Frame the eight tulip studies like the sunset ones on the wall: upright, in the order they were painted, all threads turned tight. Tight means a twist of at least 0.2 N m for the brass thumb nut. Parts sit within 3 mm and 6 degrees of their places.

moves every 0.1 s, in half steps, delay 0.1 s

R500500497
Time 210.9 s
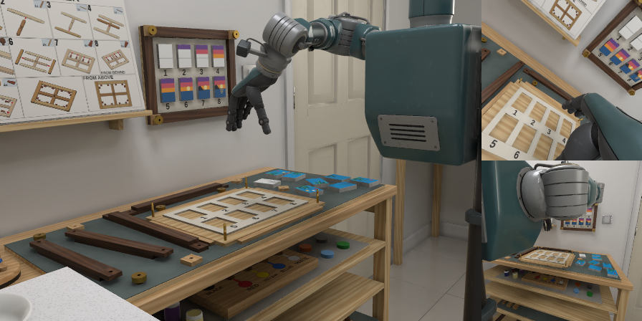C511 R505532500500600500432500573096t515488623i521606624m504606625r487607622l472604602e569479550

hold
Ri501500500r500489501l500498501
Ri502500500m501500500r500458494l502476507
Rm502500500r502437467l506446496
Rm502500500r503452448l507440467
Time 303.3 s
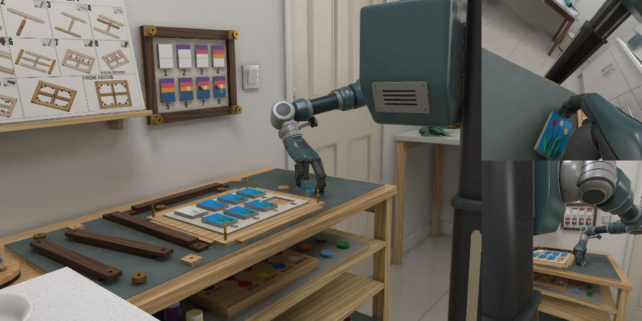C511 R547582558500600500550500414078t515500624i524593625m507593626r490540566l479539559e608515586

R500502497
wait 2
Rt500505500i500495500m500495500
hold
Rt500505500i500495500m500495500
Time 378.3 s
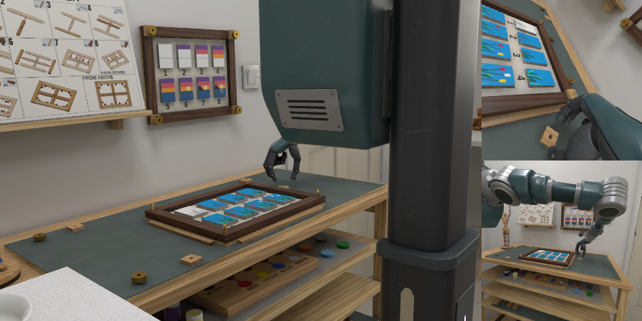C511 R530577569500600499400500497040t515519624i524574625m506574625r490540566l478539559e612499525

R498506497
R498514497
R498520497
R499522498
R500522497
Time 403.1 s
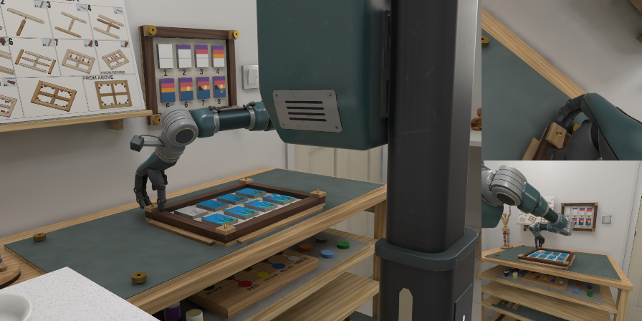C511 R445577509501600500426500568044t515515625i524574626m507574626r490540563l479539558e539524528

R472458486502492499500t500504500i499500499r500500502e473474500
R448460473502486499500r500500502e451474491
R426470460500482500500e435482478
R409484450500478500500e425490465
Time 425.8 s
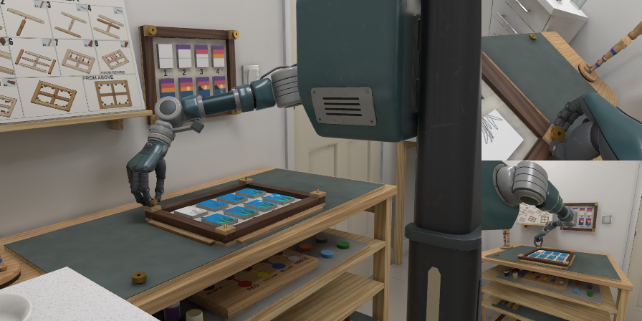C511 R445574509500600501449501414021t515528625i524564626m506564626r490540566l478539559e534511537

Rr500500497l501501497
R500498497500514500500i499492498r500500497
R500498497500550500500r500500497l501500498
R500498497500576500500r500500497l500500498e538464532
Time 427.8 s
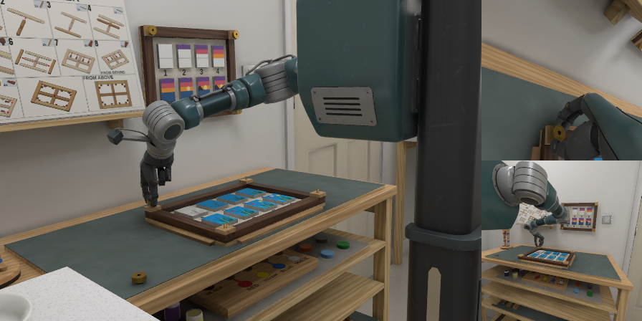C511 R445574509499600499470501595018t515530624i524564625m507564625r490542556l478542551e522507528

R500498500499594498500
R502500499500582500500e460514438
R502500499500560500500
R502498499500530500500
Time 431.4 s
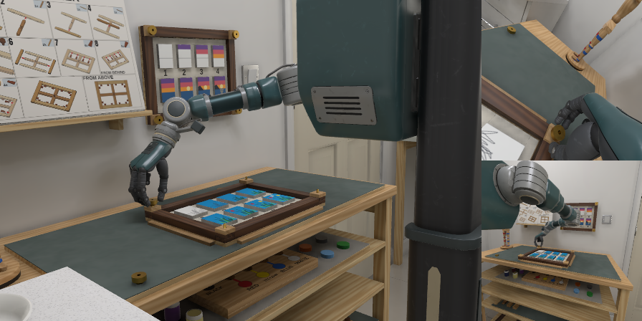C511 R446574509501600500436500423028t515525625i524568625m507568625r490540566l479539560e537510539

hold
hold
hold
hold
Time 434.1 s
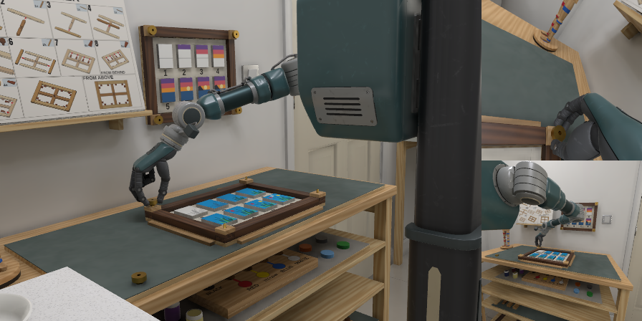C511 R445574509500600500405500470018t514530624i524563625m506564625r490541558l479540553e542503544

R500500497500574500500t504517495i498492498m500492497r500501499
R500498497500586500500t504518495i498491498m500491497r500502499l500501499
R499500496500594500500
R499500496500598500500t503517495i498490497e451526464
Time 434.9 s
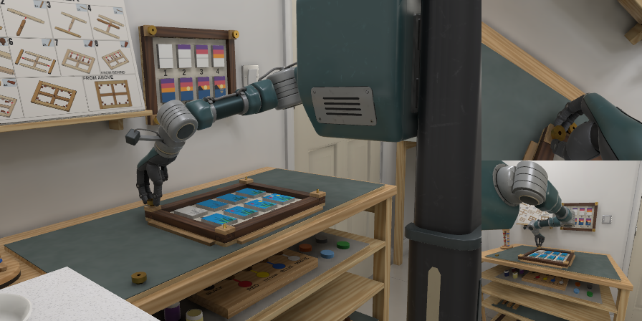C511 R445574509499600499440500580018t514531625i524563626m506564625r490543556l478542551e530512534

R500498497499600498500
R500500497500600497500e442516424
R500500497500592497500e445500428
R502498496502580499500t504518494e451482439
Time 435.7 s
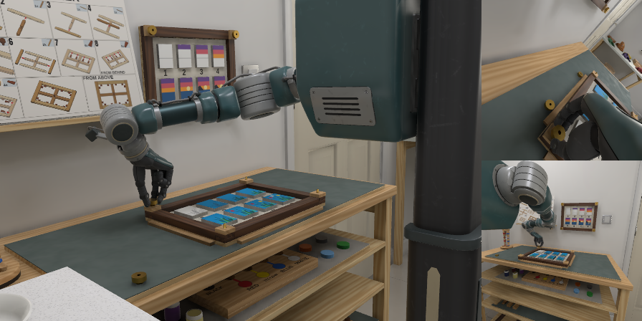C511 R445574509500600500548500588018t516531624i524564626m506564625r490543556l478542551e511514511

R502498499500486500500t502513496i499493498m500493497
R502498499500468500500t501505499i500497499m500498499
R502498499501442502500t499500500i500501500m500501500e526488546
R502500499501420502500t499499500m500501500
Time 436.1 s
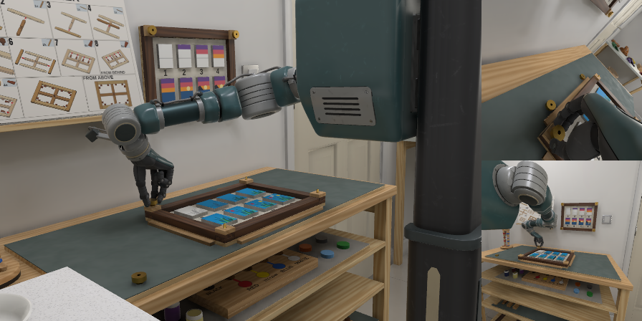C511 R445574509500600500539500592019t517530625i524564626m506564625r490543556l478542551e512514513

R502500499500408500500t499498500i499501500m500502500
R502500499500406500500t500498500i500502500m500502500e548474566
R502498499500406500500t500496500i500504500m500504500
R502498499500406500500i500503500
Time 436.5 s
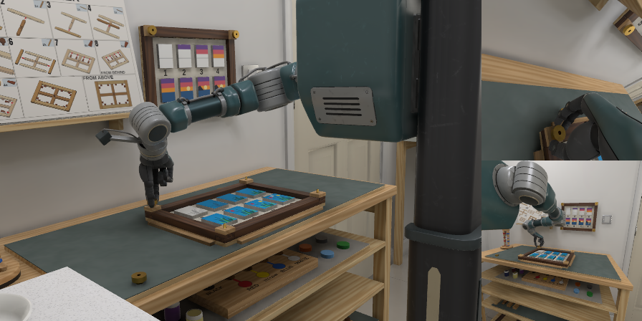C511 R445574509500600500478500597023t516528625i524566626m506567626r490543556l478542551e521510526

R500498497500406500500t499498500i500501500m500501500r500498504l500499504e557474555
R502498499500406500500r500499503l500499503
R502500499500406500500r500498506l501498506
R500500500500408500500r500500504l500500503e548476535
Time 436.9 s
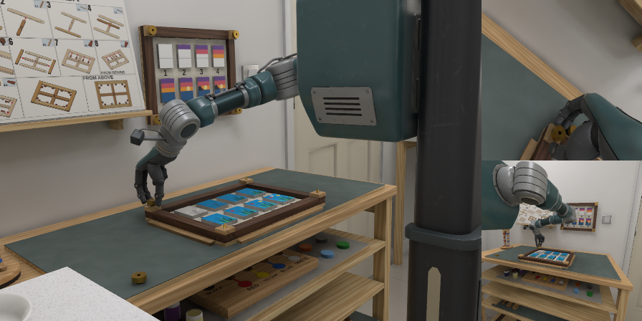C511 R445574509500600500421500561029t515525625i524569626m506569626r490542559l478541554e533504538

R499500498498414501500r500500504l500500503
R499498498497418500500r500500502e515460514
R499500498499426498500r500500502
R496496501500436500500l501500501
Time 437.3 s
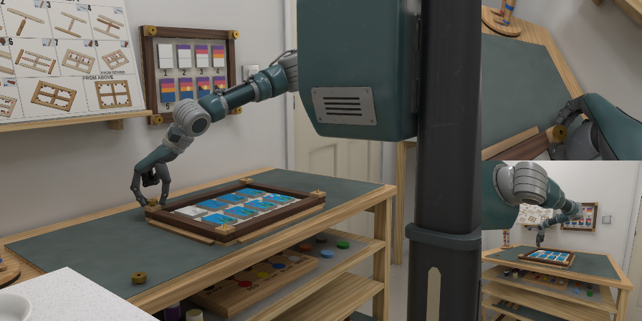C511 R446575508501600500400501501029t515525625i524569626m506569626r490541564l478540558e540498543

R497498500501440502500r500500502
R498498501501440502500r500499501
R500500497500436500500r500499501l500499501e501568492
R500500497500434500500e494586482
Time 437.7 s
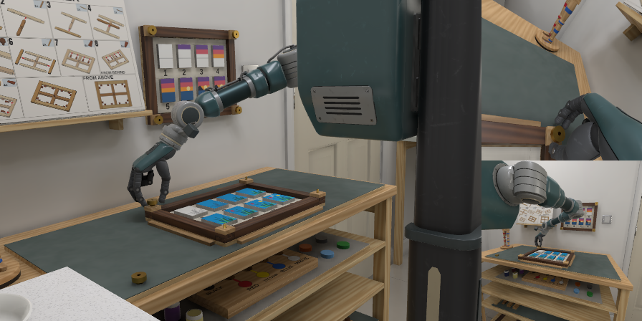C511 R445574509501600501409501458029t515525625i524569626m506569626r490541566l479540559e540498543

R502500496498432501500
R500498497498432501500
R501500494500448500500
hold
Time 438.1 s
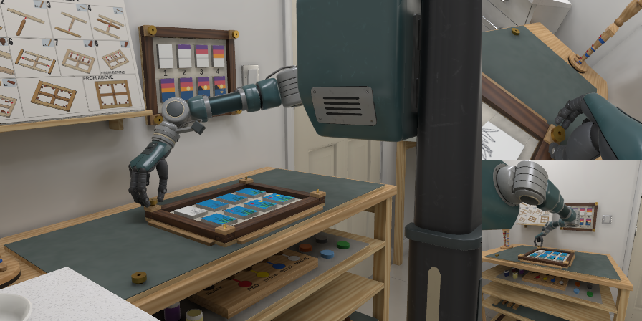C511 R445574509500600499439500421029t515525625i524569626m506569626r490540566l478539559e537511539

hold
hold
hold
hold
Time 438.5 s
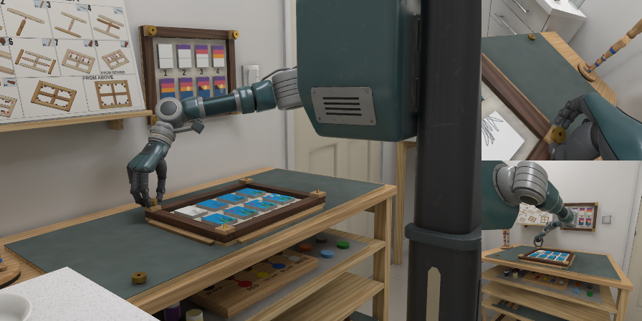C511 R445574509501600500448500415029t515525625i524569626m506569626r490540566l478539559e535512537

R497498500t500505500i500495500m500496500
Rt500507500i500494500m500494500
Rt500507500i500493500m500494500
R499498498500504500500t500501499i500493499m500494499
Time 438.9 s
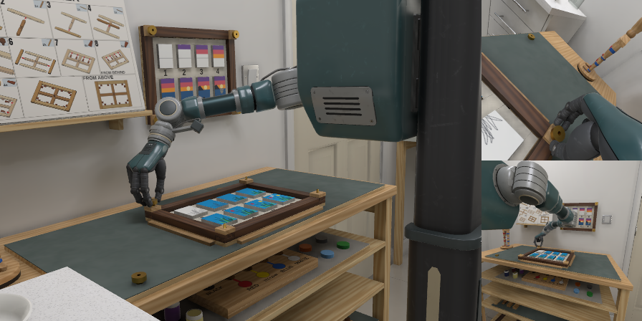C511 R445574509501600500448500415021t515529625i524565626m506565626r490540566l478539559e534512537

R499500498500534500500t500506498i499496499m500497499
R502500499503568500500t501513496i499495498m500496498r500500498l501500498
R503498500501580502500t502519494i498494497m499495497r500500497
R500498497501574502500i498492497m499493497r500500497l501501497
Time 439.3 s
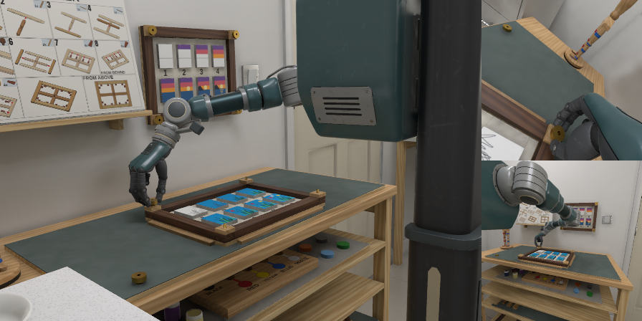C511 R445574509501600501424501435019t515530624i524564626m507564626r490540565l479539558e539510540

R499498496500570500500t502517495i498490497m500491496r500500497
R499500496500570500500t501517495i498489497r500500497l501500498e511506505
R499500496500572500500r500500497l500500498
R500500497500578500500m499492497r500500497l500500498
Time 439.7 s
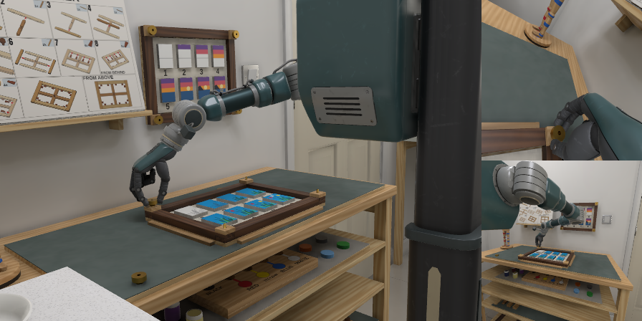C511 R445574509501600500402501480018t515530624i524563625m507563625r490540561l479540555e543506544

R500500497500586500500
R500498497500594500500r500501497l500501498
R499498498500598500500
R499500498500600500500
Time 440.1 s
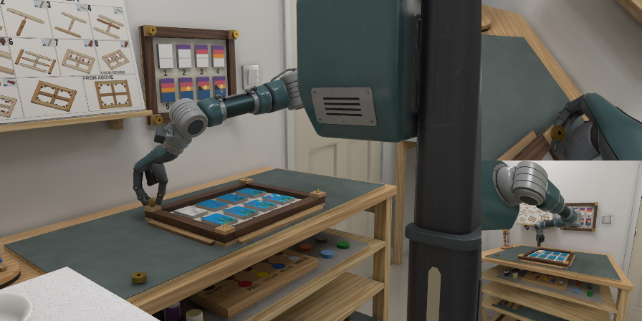C511 R445574509501600500409501542018t515530624i524563626m506563625r490541558l479540553e540512541

R499498498500600500500t503518495r499501499l500501499e440524448
R499498498500600500500
R499498498502600499500
R499498498502600499500t503519494i499491497m500493497r500501499l500500499e434516427
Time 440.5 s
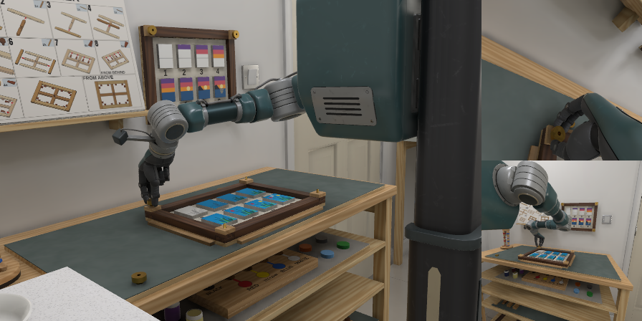C511 R445574509500600499459501591018t515530625i524562625m506562625r490542557l478542552e529518531

R500500497500598497500e434494429
R500500497499594498500e434466437
R499498498500584500500e444462444
R499498498502566499500e456470450
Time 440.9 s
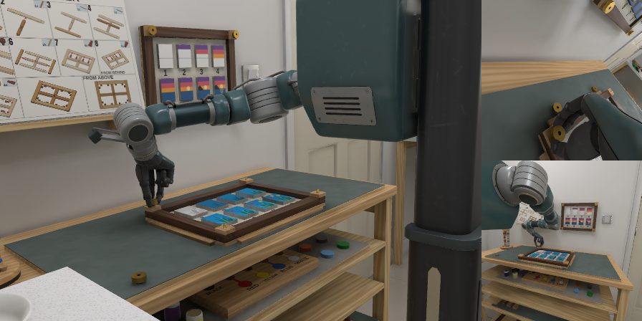C511 R445574509500600499526501597017t514530624i525562625m506563625r490542556l478542551e516517517

R500498497500538500500
hold
hold
hold
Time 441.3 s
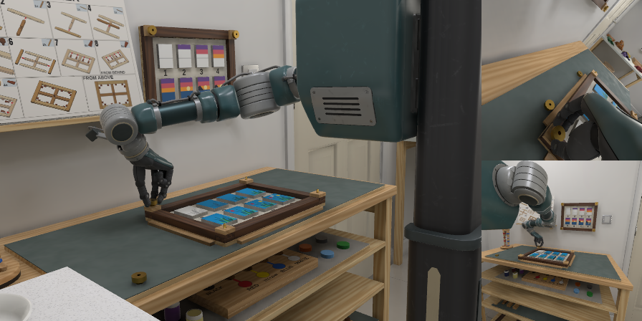C511 R445574509500600500548500588017t514530624i525563625m506563625r490542556l478541551e511514511

hold
hold
R500496500
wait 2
R502496499500486500500t504516495i498492497r500501500
R502496499500470500500t502507498i499496499m500497499
R500496500500444500500t499500500i501500500m500501500r500499500e523486542
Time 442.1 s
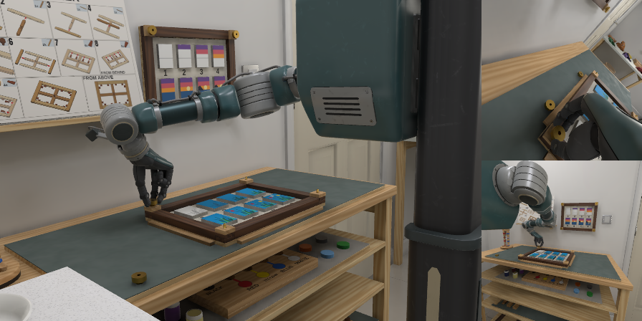C511 R445574509500600499545501590017t515530624i524563625m506563625r490542556l478541551e511514512

R500498500501420502500t499499500i500501500r500499500
R502498499501406502500t499498500i500502500m500502500
R503500498500404500500t499498500i500503500m500502500e548474566
R503500498502406499500t499497500i500504500m500504500
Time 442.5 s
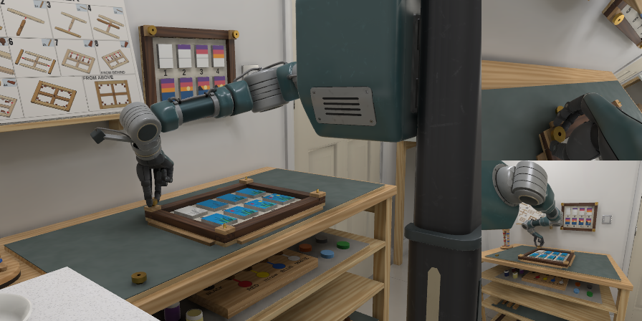C511 R445574509499600500494500600022t515528625i525564625m506565626r490542556l478541551e518511523

R502498499500406500500m500502500
R502500499500406500500i500502500m500501500r500500502l500499501e557476555
R502500499500406500500t500499500i499501500r500500504l500499503
R502500499500406500500t501500500r500499503l501498504
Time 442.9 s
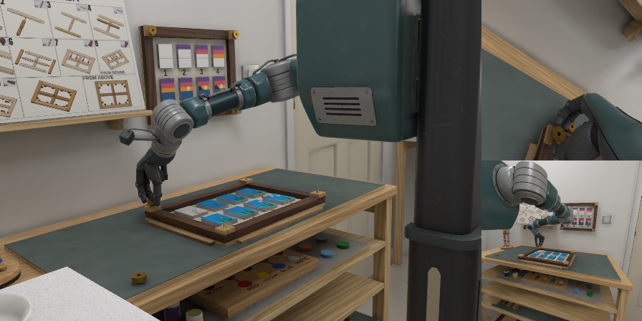C511 R445574509501600500432500573028t514525625i525568625m506568626r490542557l478541551e530505535

R502498499498408501500r500499506l501499505e548476535
R500500497498412501500r500499505l501500503
R499498498500418500500r500499504l500500502e515456514
R499500498500426500500r500500502l500500502
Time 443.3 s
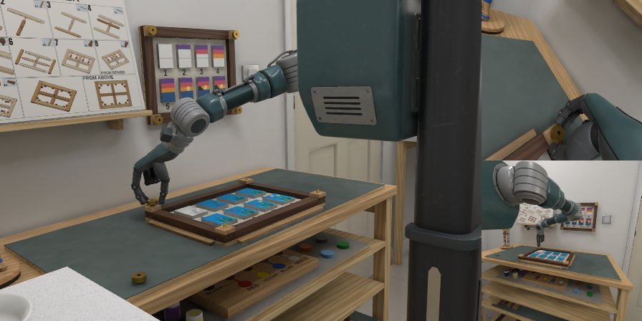C511 R446574509501600500401501516028t515525625i524569625m506568626r490541563l479540556e539500543

R496496501500436500500r500500502
R498498501500442500500l500500502
R499498498500440500500
R500500497500434500500l501500501e504574492
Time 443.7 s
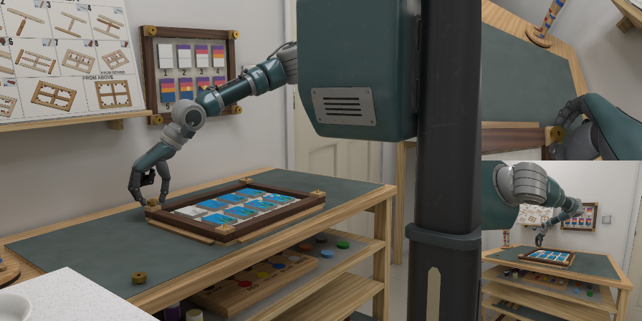C511 R445574509501600501405501468028t515525625i524569625m506568626r490540566l478539559e539495543

R500500497500430500500e496594481
R502502499500430500500
R500500497500432500500
R499498496500452500500
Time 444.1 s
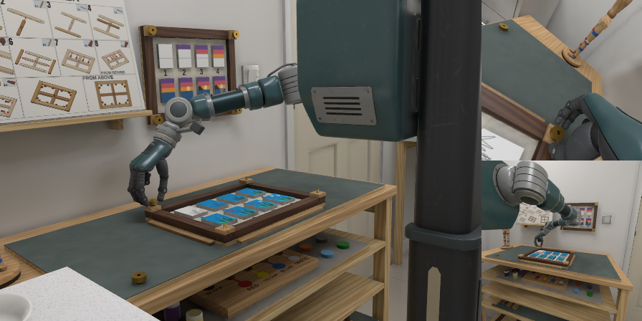C511 R445574510501600500431501427028t515525625i524569625m506568626r490540566l479539559e538510540

R501500494500478500500
hold
hold
hold
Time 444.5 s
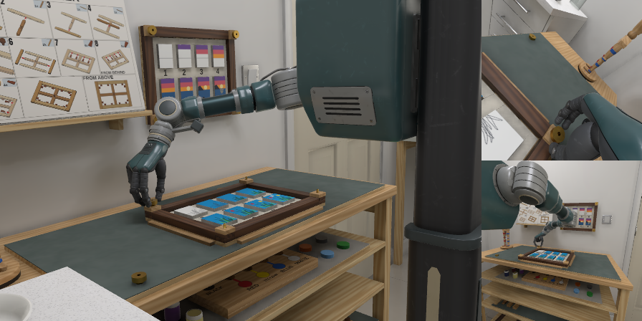C511 R445574509500600500449500414028t515525625i524569625m506568626r490540566l479539559e534512537

hold
hold
R499500498
hold
hold
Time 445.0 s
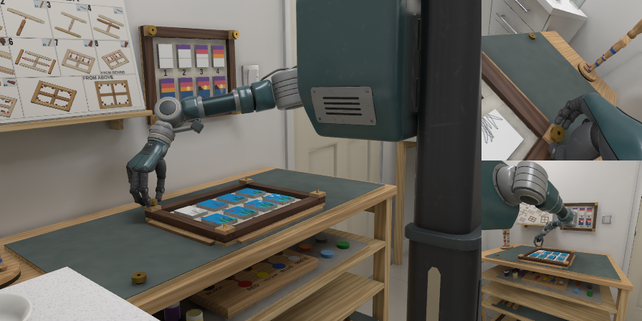C511 R445574509500600500448500414028t515525625i524569625m506568626r490540566l479539559e534512537

Rt500502500i500499500m501498500
Rt500506500i500495500m501495500
Rt500506500i500495500m500494500
Rt500506500i500494500m500494500
Rt500503499i500498499m500498499
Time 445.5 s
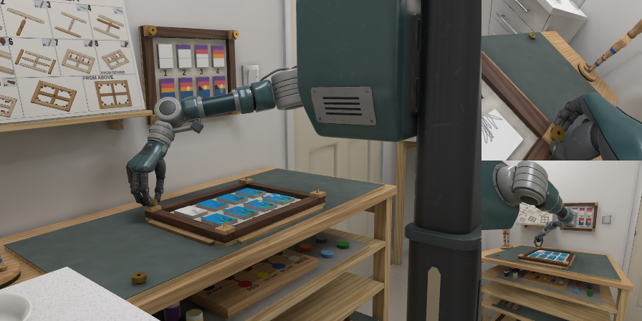C511 R445574509500600500448500414021t515528625i524565626m506564626r490540566l479539559e534512537

Rt501510497i499496499m500496498r500500498l500500499
Rt502516495i499493498m499493497r500500497l500500497
Rt502519494i499491497m499492496r500500497
Ri499490497m500491496r500500497l501500497
R502500496500526500500i498490497r500500497
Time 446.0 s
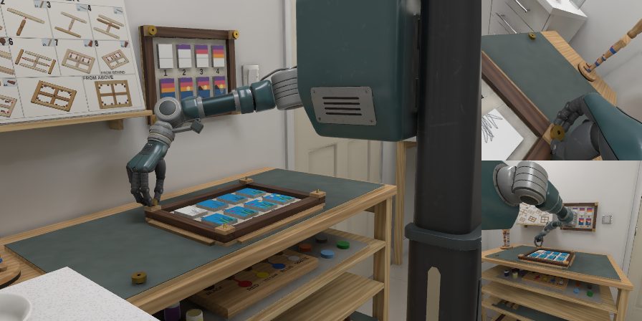C511 R445574509500600500448500414018t515530624i524564625m506563625r490540563l479540557e534512537

R502500496500560500500m500492497r500500497l500500498
R504498495501578502500r500500497l500500498
R502498496500576500500
R502500496498570501500r500501497l500501498
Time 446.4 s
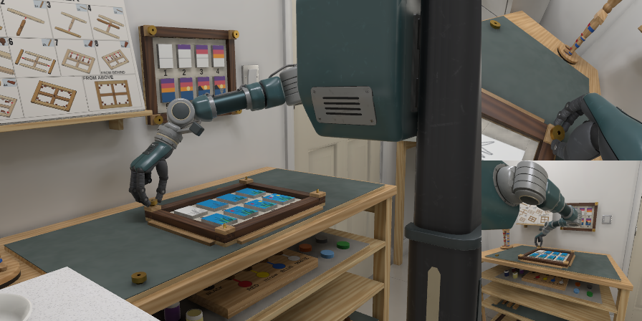C511 R445574509500600501418501442018t513530624i524564625m506563625r490540559l479540554e540509542

R502500496500568500500
R504500495500568500500
R501500494500568500500t505518495r499501499l500501499
R501500494500576500500
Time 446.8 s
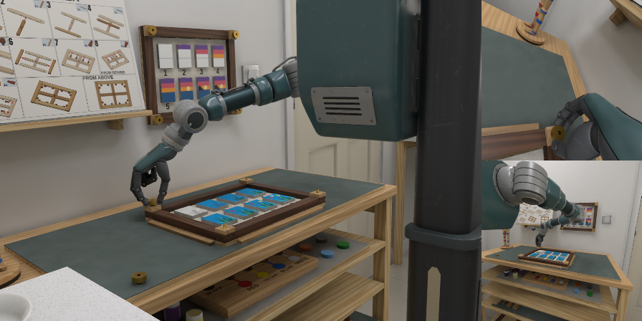C511 R445574509500600499401500488018t513531624i524564625m506563625r490541557l479541552e543504544

R499500496502586499500
R499500496502594499500r500501499
R499500496502598499500
R499500496500600500500
